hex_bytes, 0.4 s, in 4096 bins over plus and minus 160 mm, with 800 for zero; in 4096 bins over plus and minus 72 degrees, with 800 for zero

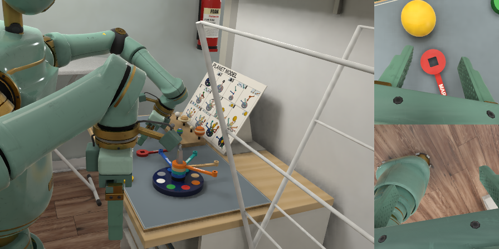R -91 356 516, 0 100 0, 15 0 -99, 110. L -121 526 1201, -50 86 4, 9 1 100, 62. Base. Camera 601, 2 36 93, 100 -7 0

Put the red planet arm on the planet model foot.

8008008008008008000007828018D87F48027F76FA800800800
